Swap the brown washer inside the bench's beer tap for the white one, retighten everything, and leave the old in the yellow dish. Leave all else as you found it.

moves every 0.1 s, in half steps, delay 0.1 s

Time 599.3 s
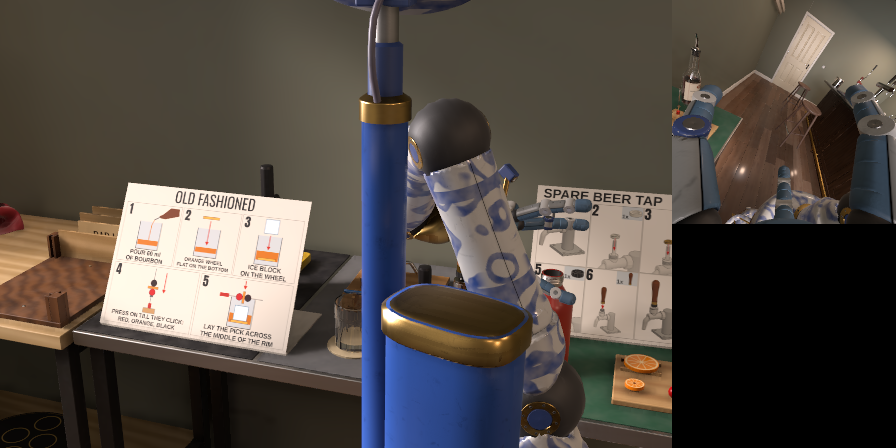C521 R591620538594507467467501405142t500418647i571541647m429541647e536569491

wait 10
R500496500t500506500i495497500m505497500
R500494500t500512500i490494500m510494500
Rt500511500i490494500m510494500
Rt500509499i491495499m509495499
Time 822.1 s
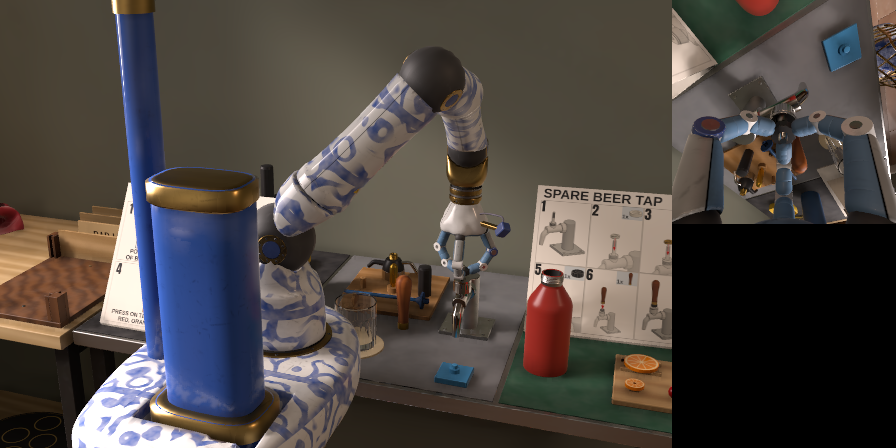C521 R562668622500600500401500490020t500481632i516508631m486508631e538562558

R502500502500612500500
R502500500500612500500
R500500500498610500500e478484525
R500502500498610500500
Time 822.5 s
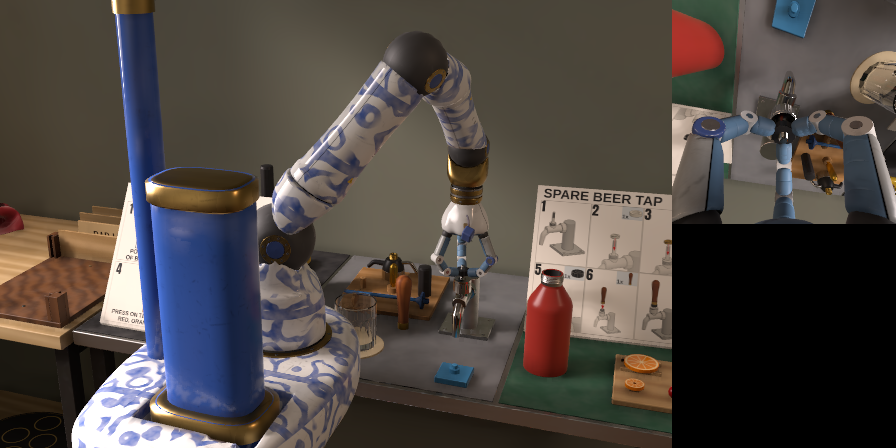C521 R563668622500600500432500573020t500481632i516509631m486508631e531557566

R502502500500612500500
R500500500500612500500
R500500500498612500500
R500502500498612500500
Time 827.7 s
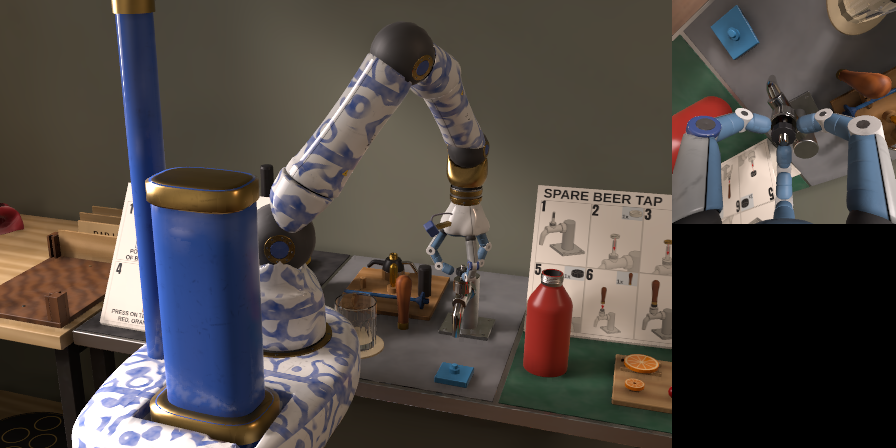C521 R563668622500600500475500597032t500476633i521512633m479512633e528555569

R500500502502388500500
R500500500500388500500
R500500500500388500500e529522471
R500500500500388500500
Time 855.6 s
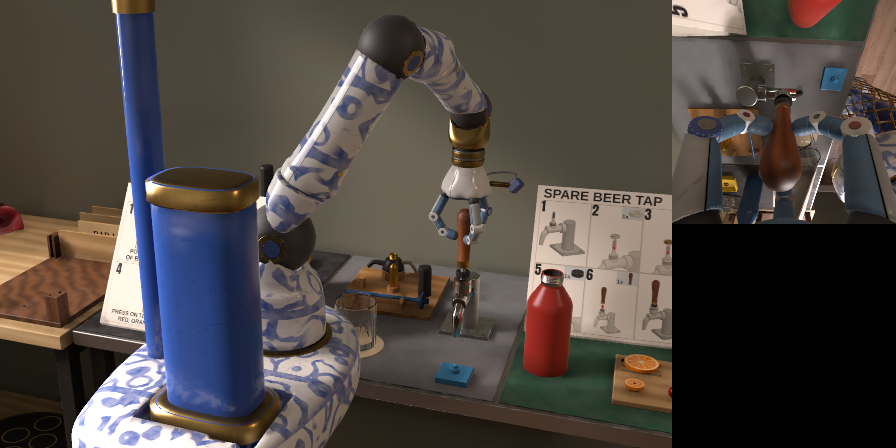C521 R563650622500600500425500433023t500478632i516509633m483510632e523552560

R500506500
R500506500
R500506500
R500506500
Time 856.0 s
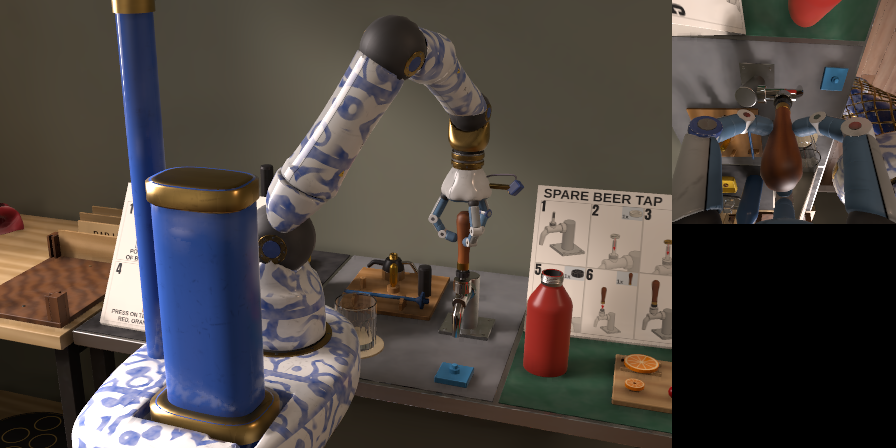C521 R563651622500600500425500433023t500478631i515510632m483510632e524552560

R500508500
R500498500i494496497m505497498
hold
Rm505497497
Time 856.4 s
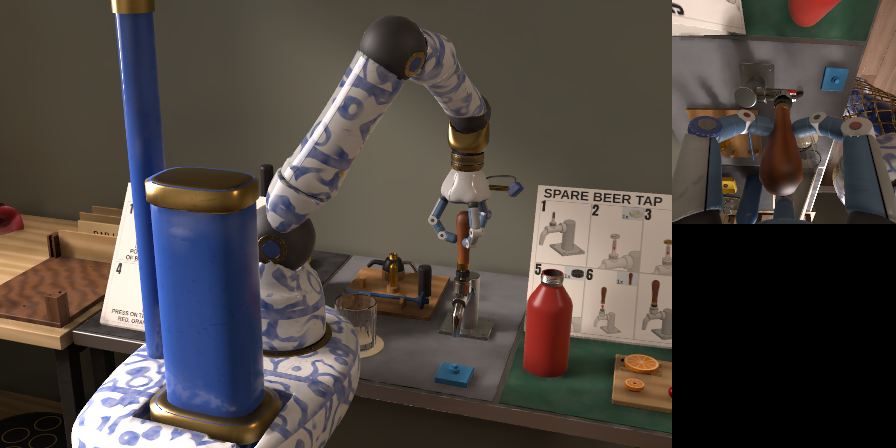C521 R562651622500600500425500433023t500478631i515509632m483510632e524552560

Rt500503499i494496496
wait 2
R500500500500516500500
R500500500500536500500
R500498502500566500500
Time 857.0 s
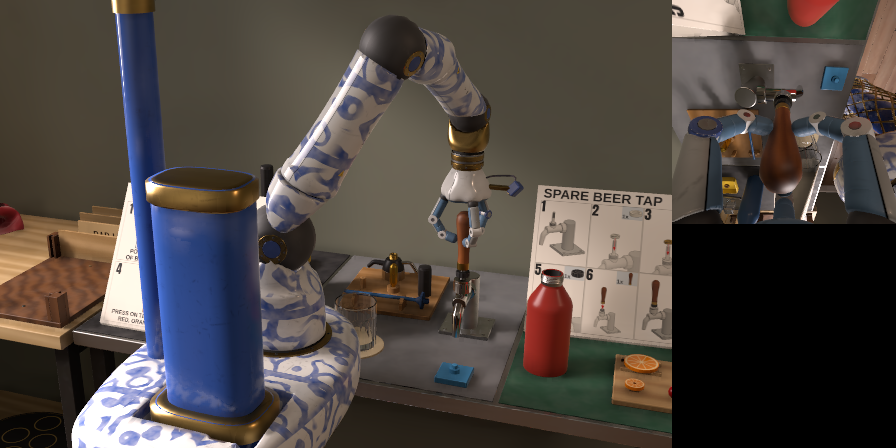C521 R562651621500600500420501439023t500478632i515509632m483510632e523551561

R500500502500594500500
R500500502500608500500m506496496
R500500502498610502500t500504498i493496495
R500500502498612502500t500505498i492496495m507495495
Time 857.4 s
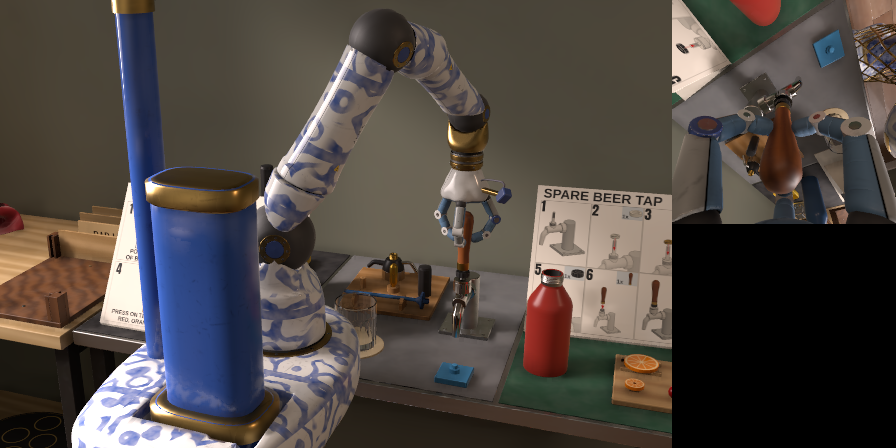C521 R562651622500600501400501492023t500478632i515509632m484510632e520550564

R499500504500612500500i491495495m508495495
R500500502500610498500
R502498502500610500500
R502500502500610500500
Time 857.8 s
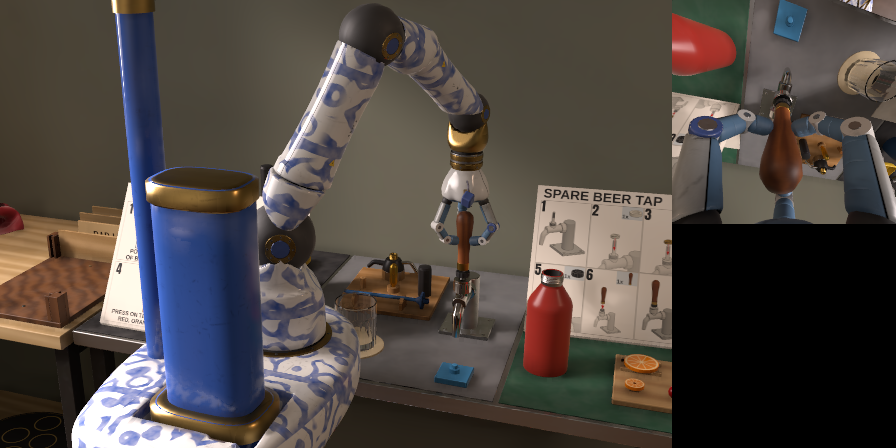C521 R562651622500600500425500567022t500478632i515509632m484510632e516548569

R502500502500612500500
R502500502498612500500
R502500500500610500500e496500510
R502500500500610500500
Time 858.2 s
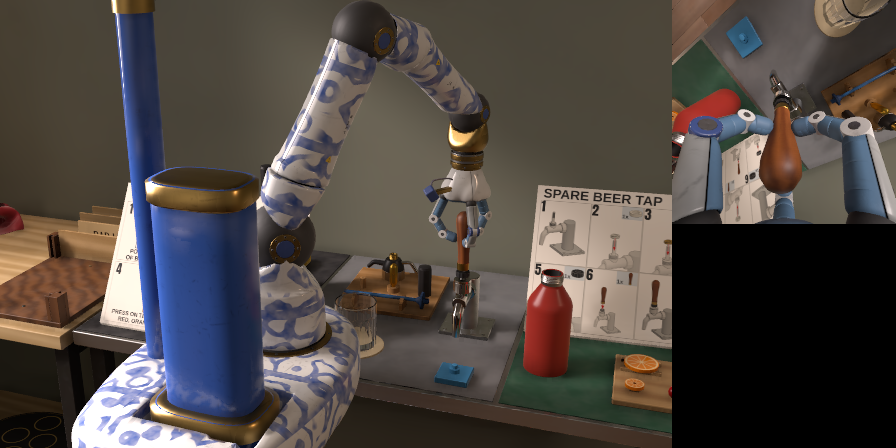C521 R563651623500600500497500600022t500478632i515509632m484509632e513548573

R502500500500610500500
R502500500500612500500
R502500500500612500500
R502500498500610500500
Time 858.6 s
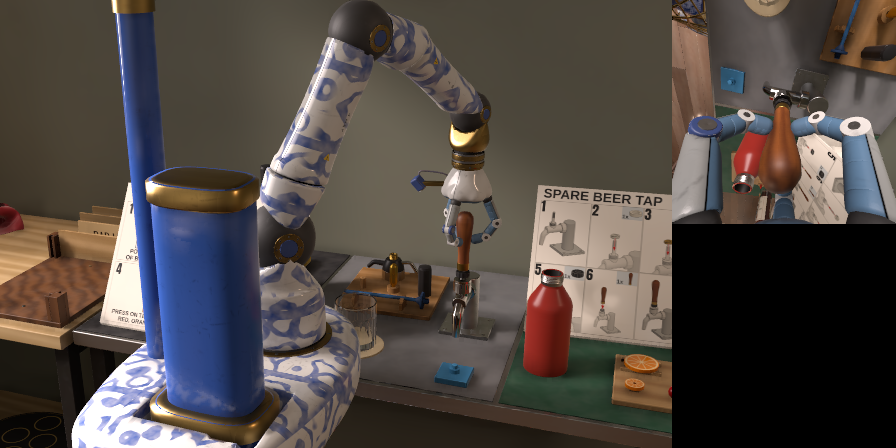C521 R563651623500600500577500564022t500478632i515509632m484509632e512547575

R502500498500610500500
R500500498498610500500
R500500500498610500500
R500500500498610498500
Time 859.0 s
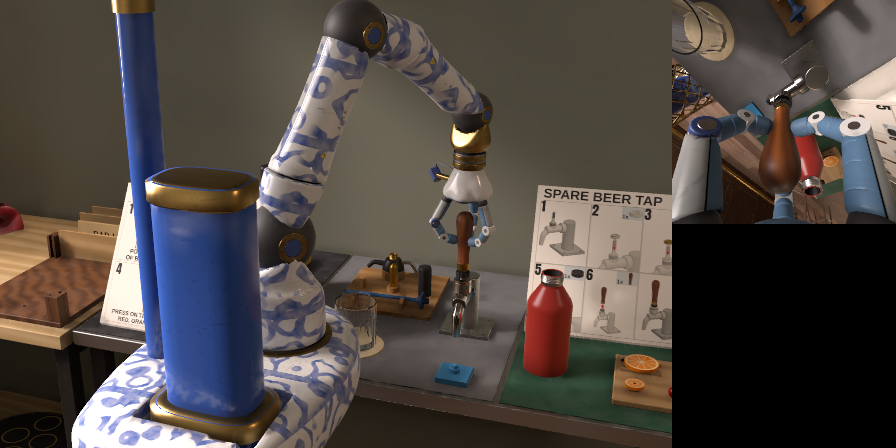C521 R563652622500600500600500499022t500478632i515509632m484509632e510547577

R500500500500610498500
R498500500500612500500e495498503
R498500500500612500500
R498500500498610500500
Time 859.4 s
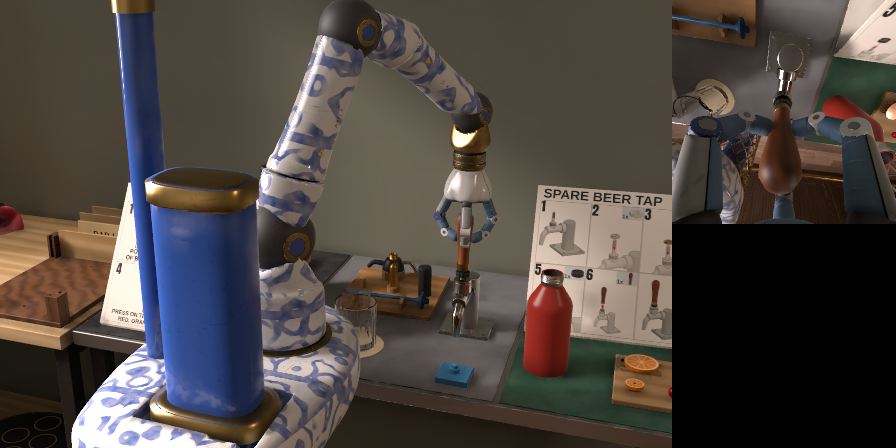C521 R563652622500600500561501421022t500478632i515509632m484510632e508547579

R498500500498610500500
R498500502500610500500
R498500502500612498500
R498500502498612500500
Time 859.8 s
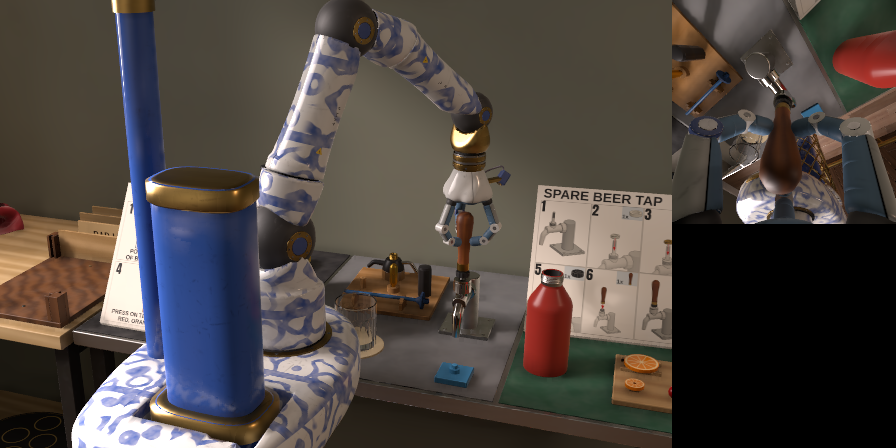C521 R563652621500600500496500400022t500479632i515509632m484510632e507547581

R498500502498604500500
R500500502498566500500
hold
R500500502500504500500
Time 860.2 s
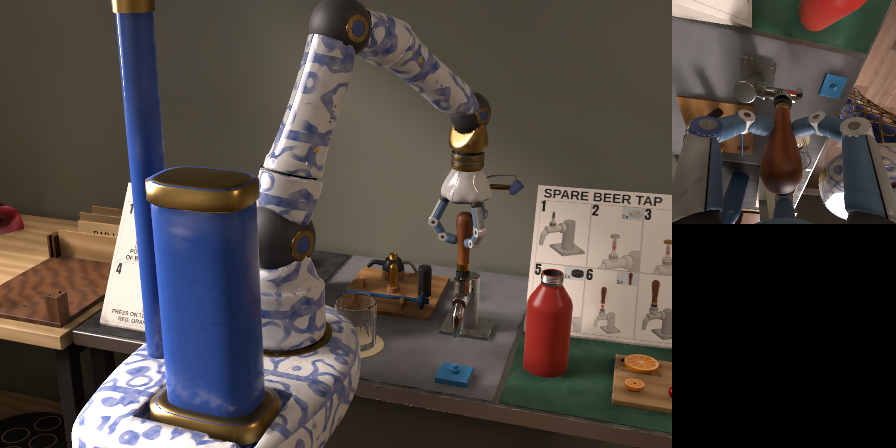C521 R563652621500600500432500427022t500479632i515509632m484510632e505547583

hold
hold
R500500502500496500500t500504498i493497496m506496496
R500500502500494500500t500501500i498499499m502499499
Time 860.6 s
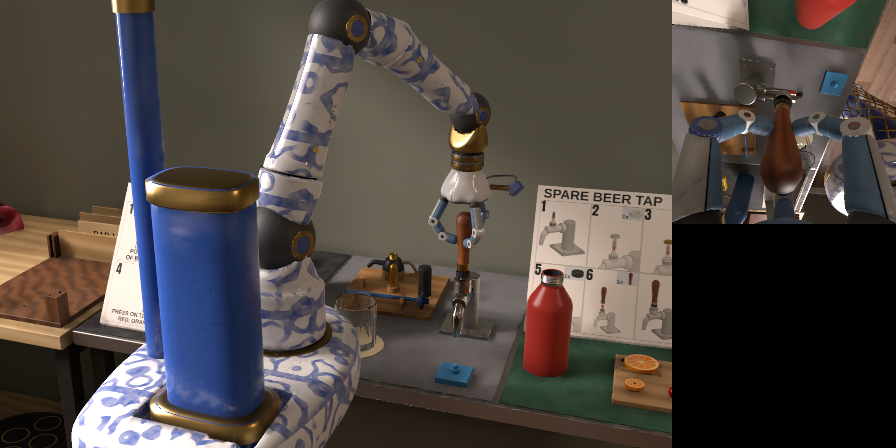C521 R563652621500600500431500427022t500479632i515509632m484510632e505547583

R500500502500490500500t500499500i501500500m499500500
R500500502500480500500t500498500i501500500m499501500
R500500502500446500500t500498500i501500500m498501500
R502500500500410500500t500497500i501500500m498501500
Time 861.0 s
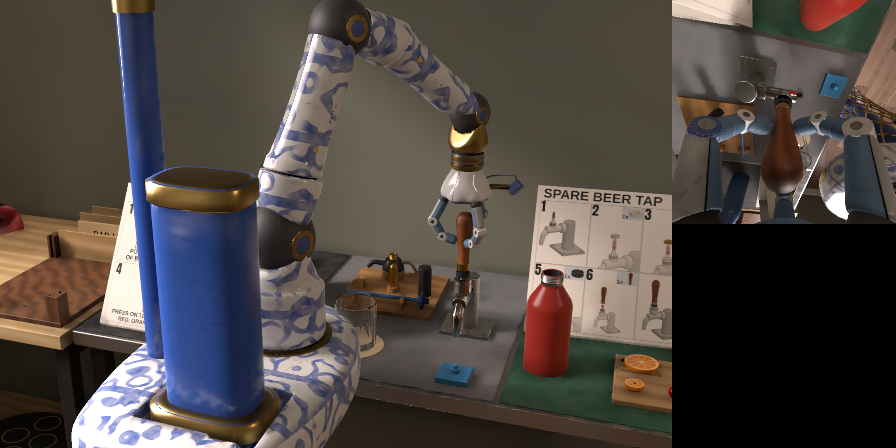C521 R563652622500600500437500422025t500477632i517510633m483510632e505547583

R502500500500392500500t500497500i503501499m497502500e513502486
R500500500500390502500t500499500
R500500500500388502500
R500500500500388500500i503502500m498501500
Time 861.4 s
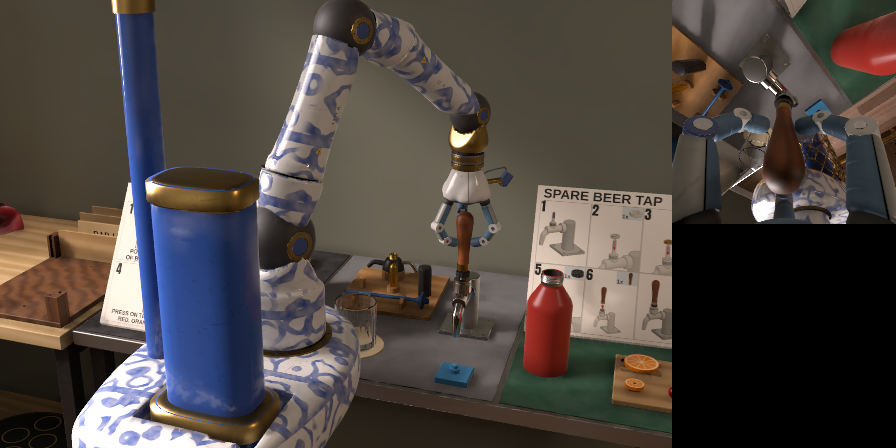C521 R563652622500600500503500400031t500474632i519511632m480512632e507547581

R500500500502390500500
R500498500502388500500
R500500500500390500500i501500500
R500500500500390500500
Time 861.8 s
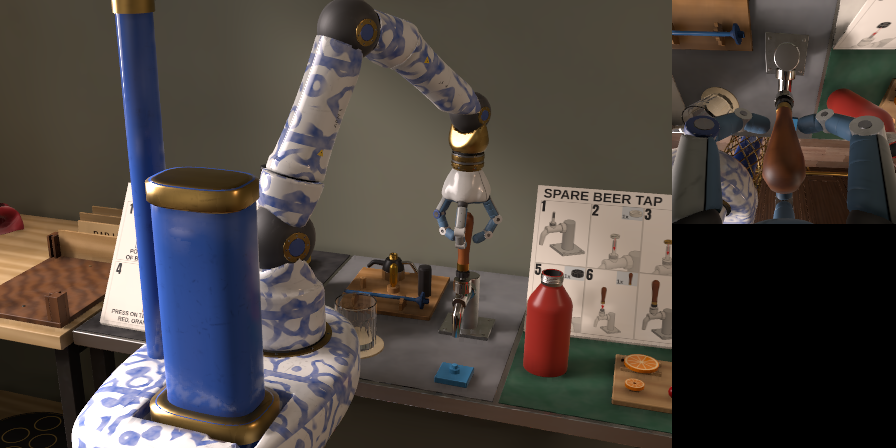C521 R563652622500600500575500434034t500475632i522513632m478513632e508547579

R500500500500390500500t500500501
R500498500500390502500
R500500500500388502500e515502484
R500500500502388500500
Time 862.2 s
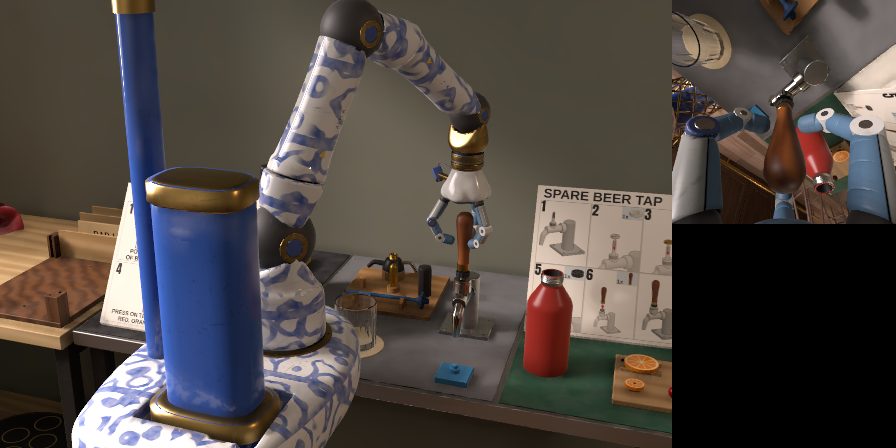C521 R563651622500600500598500517034t500475633i522513632m478513632e510547576

R500500498502390500500
R500498500500390500500
R502498502500388500500
R502500500500388500500
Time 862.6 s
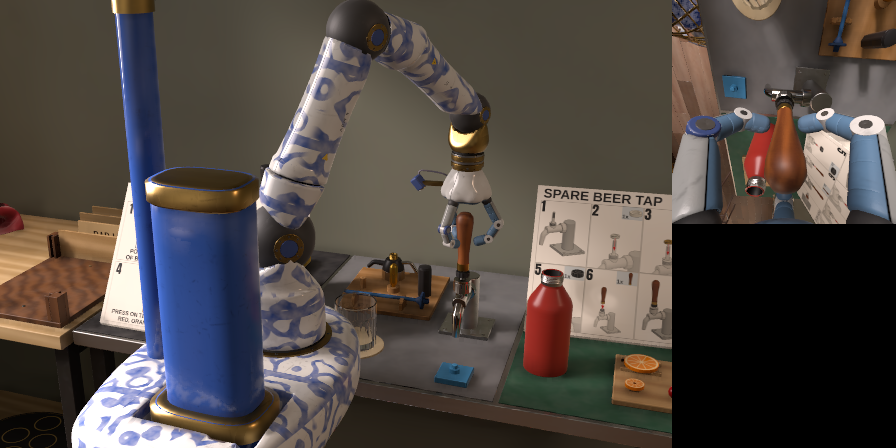C521 R563652622500600500563500577034t500475633i522513632m478513632e512547574

R500500500500390500500
R498500500500390500500
R500500500500390502500
R500500498500390502500e518506481
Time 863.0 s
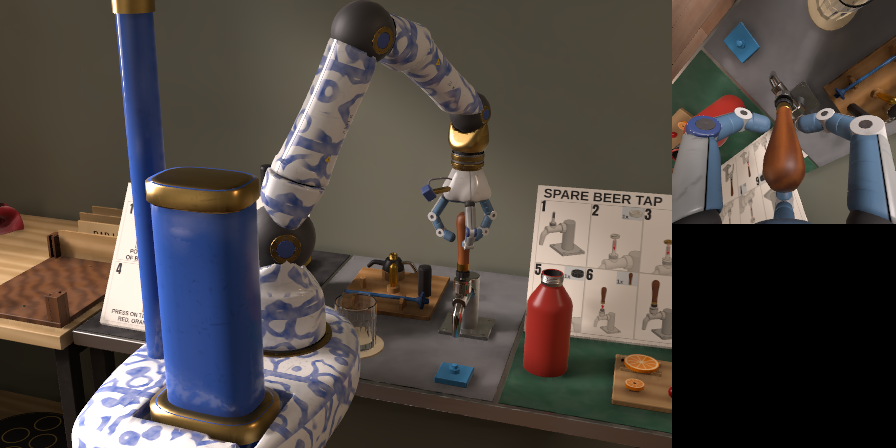C521 R563651622500600500488500599034t500475633i522513632m478513632e514548572

R500500500500390500500
R500498500500390500500
R500498500500388500500
R500500500502390500500
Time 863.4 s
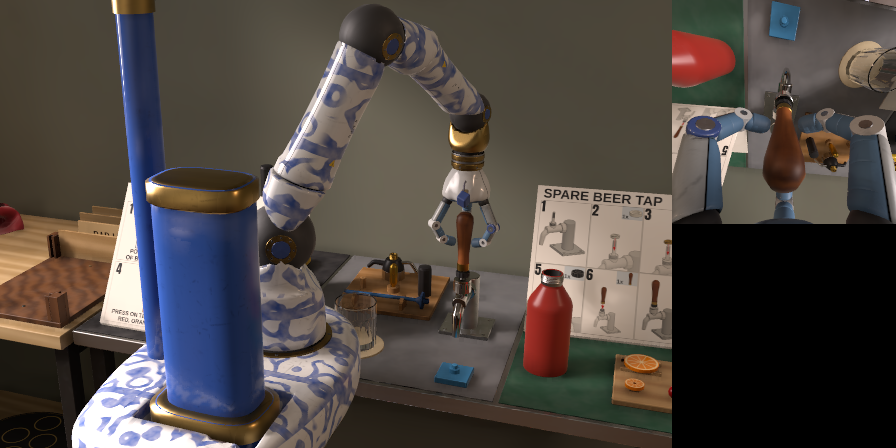C521 R563651622500600500420500560034t500475633i522513632m478513632e517549569

R500500500502390500500
R500500500500388500500e524510478
R500500500500388500500
R500500500500394500500t500503500i498499500m502498500
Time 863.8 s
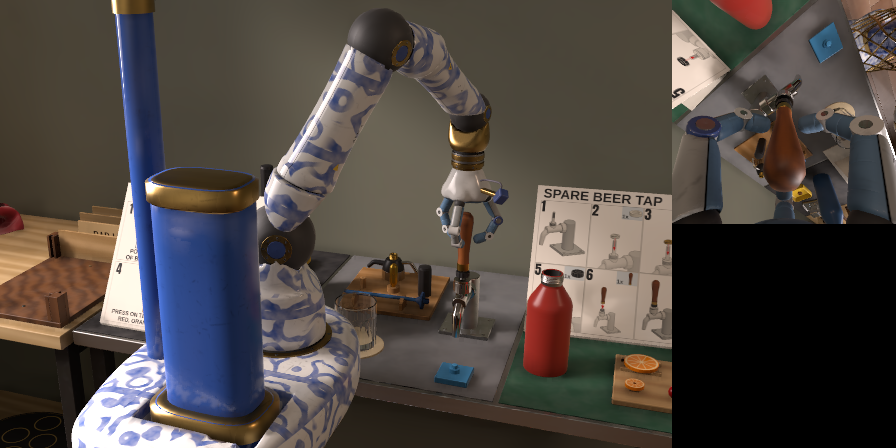C521 R563651622500600500404500473034t500475633i522513632m478513632e522551563

R500500500500422500500t500505500i496498500m504497500
R500500500500454500500
R500498500500476500500t500504500i496498500m504498500
R500500500500488500500t500503500i496498500m504498500
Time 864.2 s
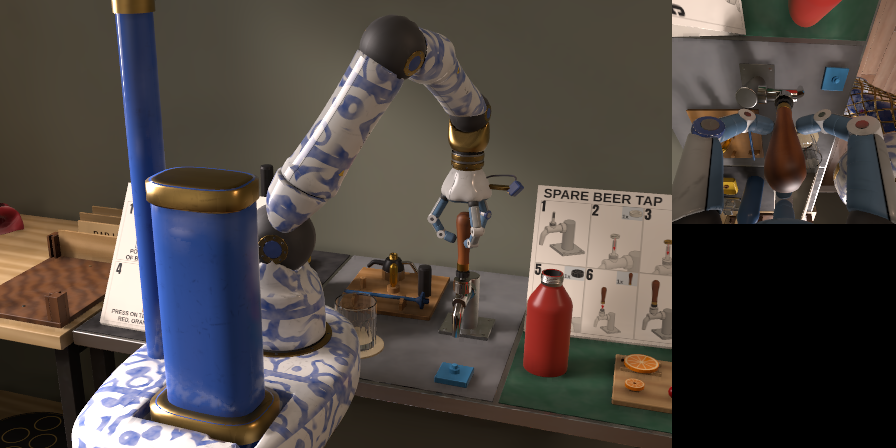C521 R563651622500600500427500432027t500479633i519511632m481511633e524552561

R500500500500498500500t500498500i496498500m500501500
R500500500500510500500t500500498i498499498m503499498
R500500500500546500500t500503497i495497496m506497496
R500500500500584500500t500505497i494497496m507496496
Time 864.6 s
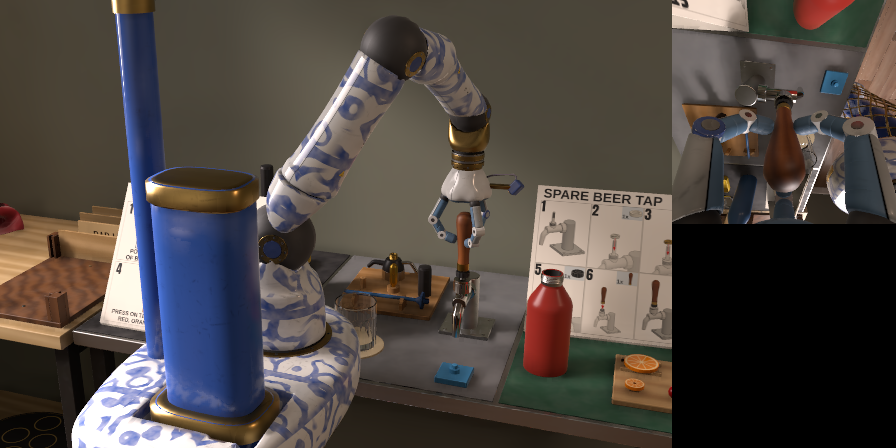C521 R563651622500600500426500433025t500479632i517510633m482511633e523552562

R500500500500604500500m507495496
R500498500500608500500t500504498i493497496m507495496
R500498500500608500500t500505497i492496495m508495495
R500498502500608500500
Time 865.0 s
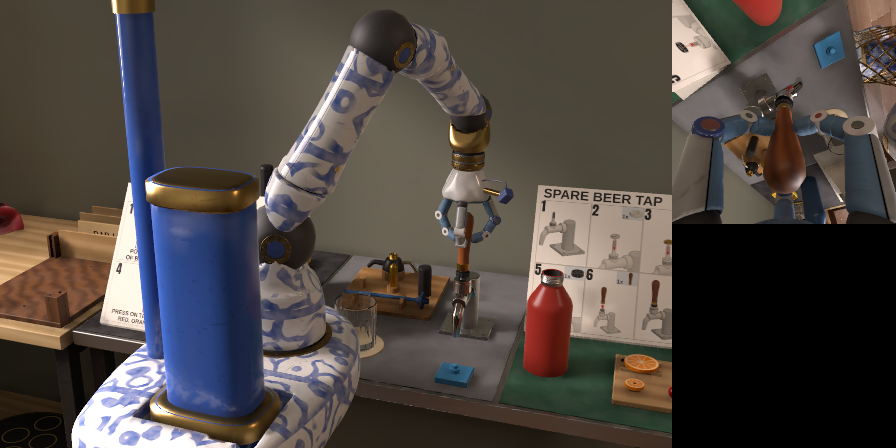C521 R563652622500600500400500491023t500480632i517509632m483510632e520550565

R500498502500608500500
R500498500500606500500
R500498500498608500500i491497495
R500498500498606500500m508494495
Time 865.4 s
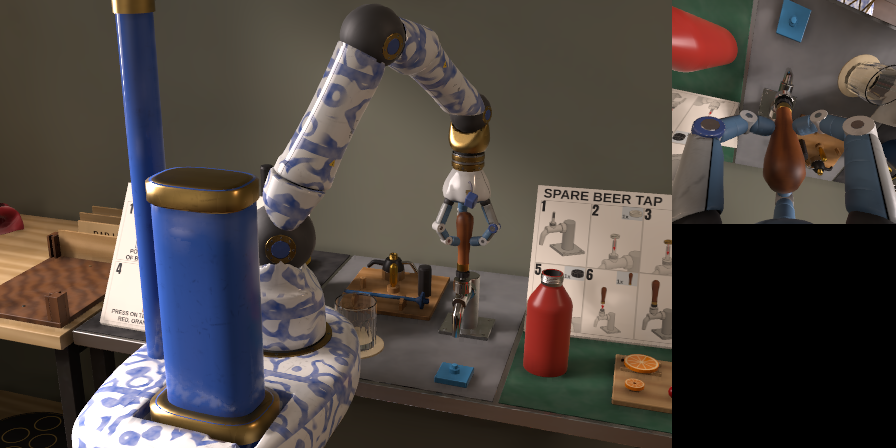C521 R563652622500600501423500564023t500480632i517509632m484510632e516548569

R500498500498608500500e492498511
R500498500500608500500
R500498500500608500500
R500498500500608500500
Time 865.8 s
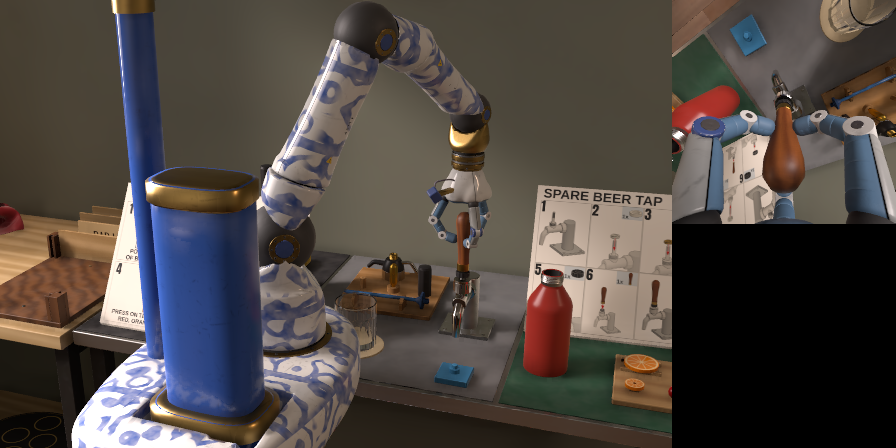C521 R563652622500600500499500600023t500480632i517509632m483510632e513548572

R500498500500608500500
R500498500498608500500
R500498500498608500500
R500498500500608500500
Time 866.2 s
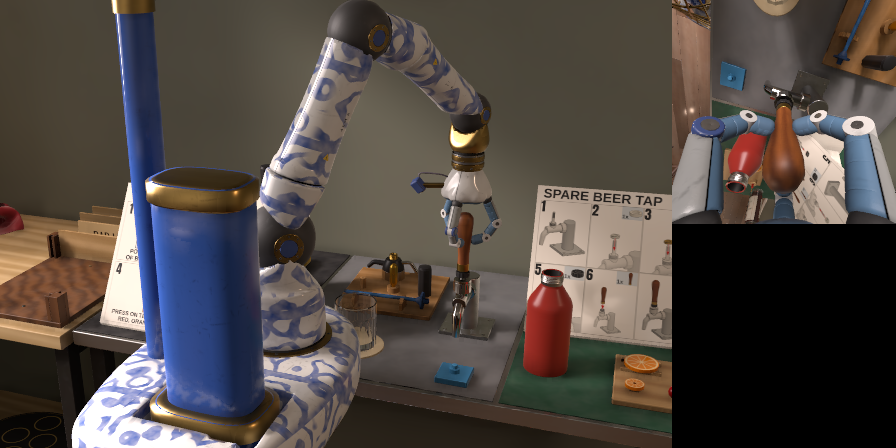C521 R563652622500600500563500578023t500480632i517509632m483510632e512547575

R500498500500606500500
R500498500500606500500
R500498502498608500500
R500498500498608498500e495500505
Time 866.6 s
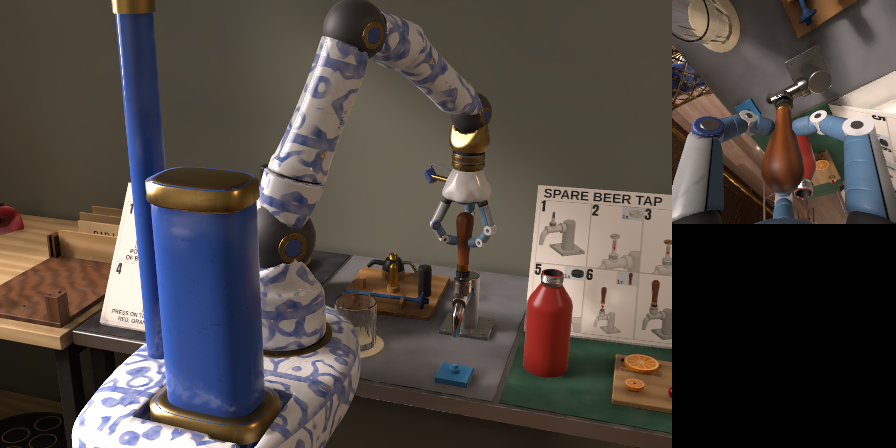C521 R563652622500600500600500501023t500480632i517509632m483510632e509547578

R500498502500606498500
R500498500500608500500
R500498502500608500500
R500498502500606500500
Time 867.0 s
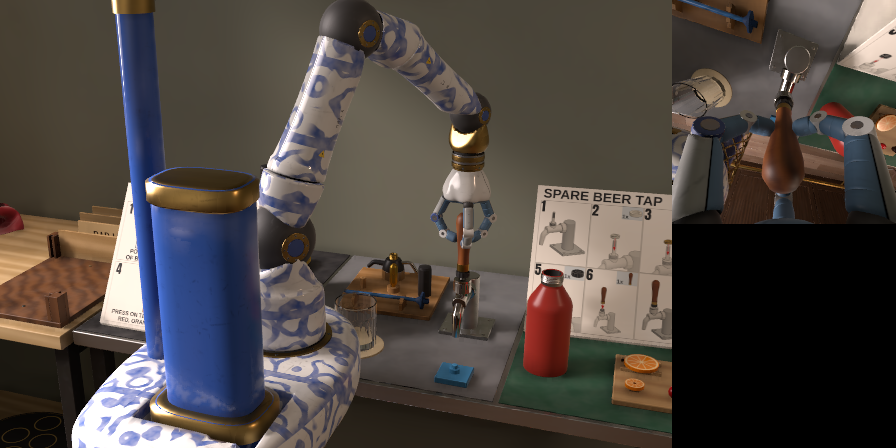C521 R563652622500600500578500437023t500480632i516509632m483510632e509547579

R500498502500606500500
R500498502498608500500
R500498502498608498500
R500498502498608498500t500505498i492497496m509495494
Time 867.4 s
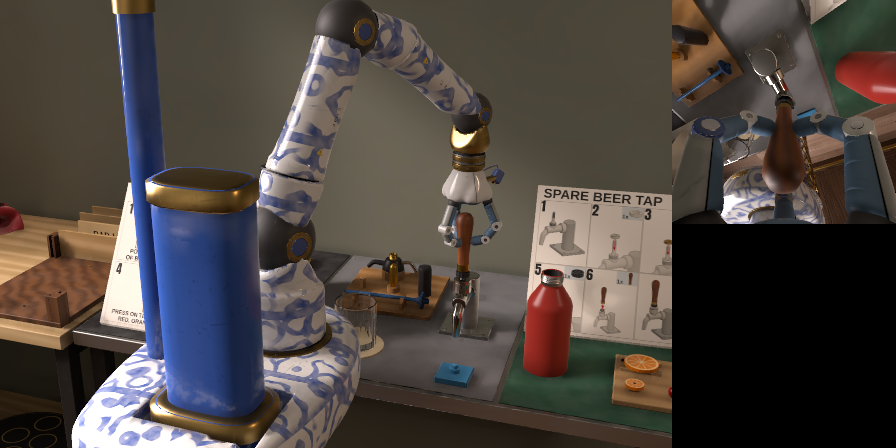C521 R563652622500600500501500400023t500480632i516510632m483510632e506547582

R500498502500606500500
R500498502500600500500
R500498502500566500500
hold
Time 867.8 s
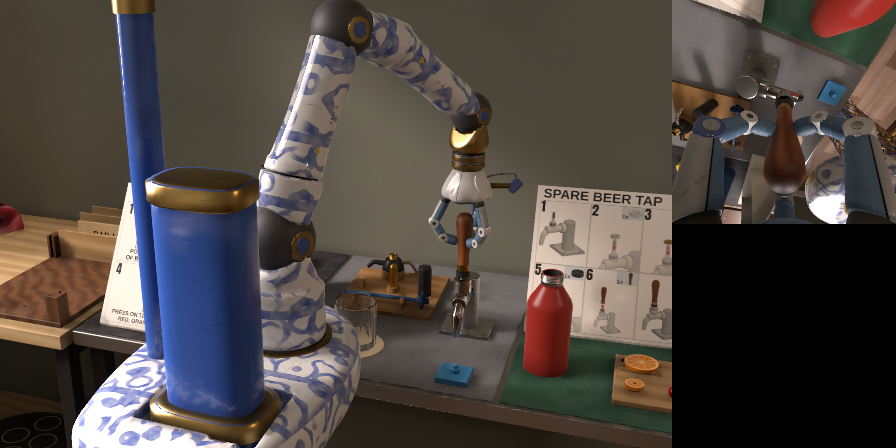C521 R563652622500600500440500420023t500481632i517510632m483511632e505547583

hold
hold
Rt500502499i495498498m505497497
R500498502500494500500t500500499i499500500m501500500
R500498502500490500500t500499500i501500500m499500500
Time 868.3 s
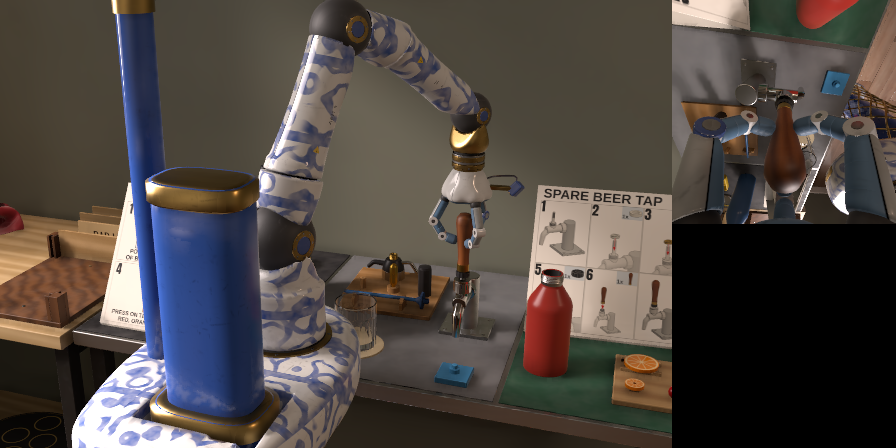C521 R563652622500600500431500428023t500481632i517510632m483511633e505547584

R500500502500480500500t500498500i501501500m499501500
R500500500500446500500t500497500i501501499m498501499
R500500500500410500500t500497500i502501499m497501499e510498488
R500500500500394500500t500496500i503501499m497502500
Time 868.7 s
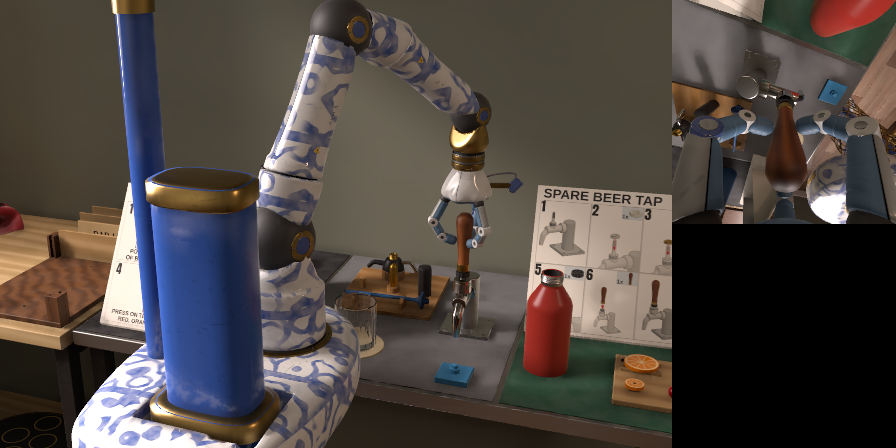C521 R563652622500600500463500407029t500478632i519512633m481512632e506547582

R500500498500392500500
R500500500500392500500m498501500
R500500500500390500500m499500500
R500500500500392500500
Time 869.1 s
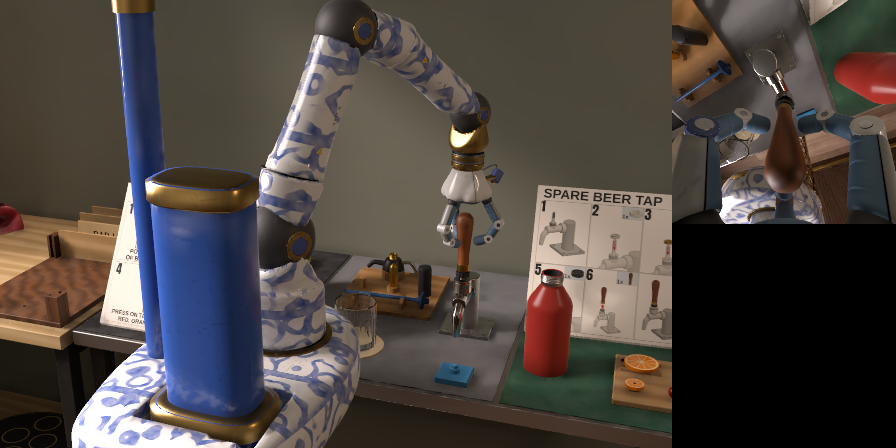C521 R563652622500600500531500405034t500475632i522513632m479513633e507547581

R500500498500392502500
R500500498500390502500t500500501i500500501
R500500500502390500500
R500500500502390500500e511500484
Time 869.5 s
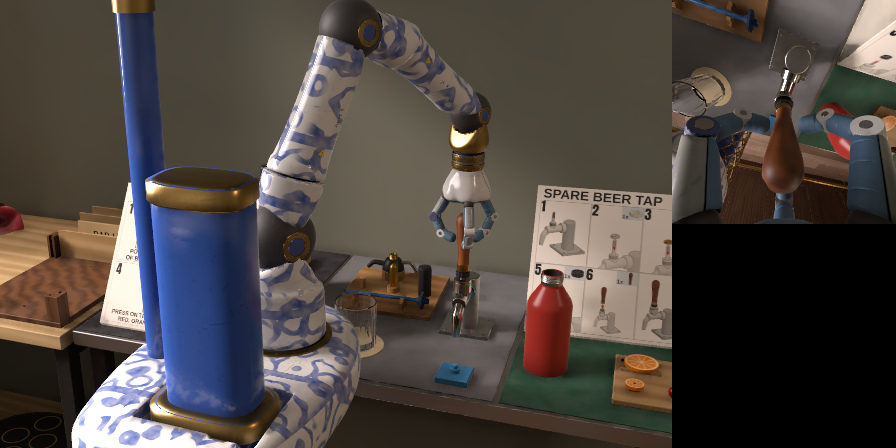C521 R563652622500600500589500455035t500475632i522513632m478513633e509547579

R500498500500390500500
R500498500500390502500
R500500500500390502500
R500500500500392500500
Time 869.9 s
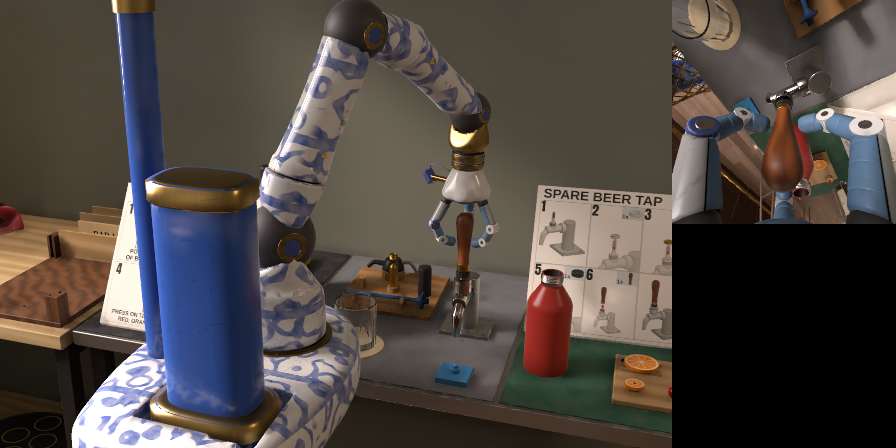C521 R563652622500600500594500533035t500475633i522513633m478513633e511547576

R500500498502392500500
R500500500502390500500
R500500500500390500500
R500500500500392500500e515504484
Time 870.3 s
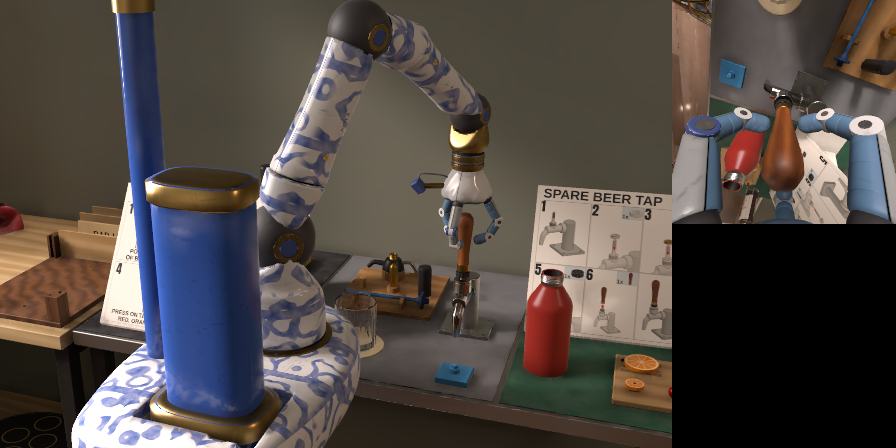C521 R563652622500600500542499591034t500475633i522513633m478513633e512547574

R500500500500392502500
R500498498500392500500
R500498500500390500500
R498500500500390500500
